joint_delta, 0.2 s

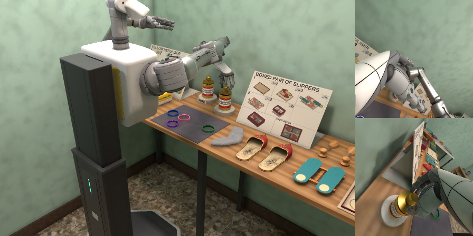R joints 93 1 -97 13 -98 104 -57, 734 -31 160, 0 0 -100, -12 -99 0, 38, tips 14 24 134, 26 77 135, 7 79 136, -11 45 66. L joints 28 57 20 127 -99 68 -82, 508 214 514, 25 -96 -16, -95 -27 13, 104, tips 9 10 133, 25 -112 135, 6 -113 135, -11 -113 131. Torso joints 745. Base. Camera -659 -992 857, 63 61 -47, 69 -72 -1

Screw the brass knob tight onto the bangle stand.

R509559496640495468507501t500500500i500500500m500499500r500498504 L501500499501499500501500t500500500 B500500500
